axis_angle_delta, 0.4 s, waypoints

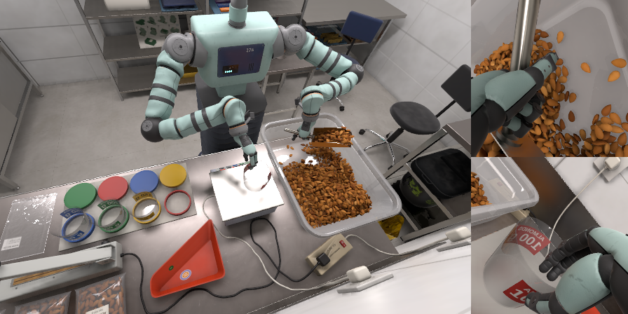R 460 -73 186, 21 4 -98, 96 16 21, 25, tips 13 20 104, 17 58 105, 4 58 106. L 371 246 127, -2 60 -80, -59 64 49, 0, tips 58 -77 68, 19 -38 49, 5 -36 47. Base. Camera 836 -293 838, -52 23 -82, 30 95 7

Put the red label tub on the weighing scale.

right position: -0.1 -0.5 4.6; rotation: 0.01 -0.01 1.00 1.1; gripper: 2.5; thumb: 0.0 0.0 0.0; index: 0.0 0.0 0.0; middle: 0.0 0.0 0.0
left position: 0.0 0.0 0.1; rotation: 0.52 -0.85 0.00 0.3; thumb: -0.4 -0.3 -0.1; index: 0.0 -0.2 -0.2; middle: 0.0 -0.1 -0.2
base: 0.0 0.0 0.0
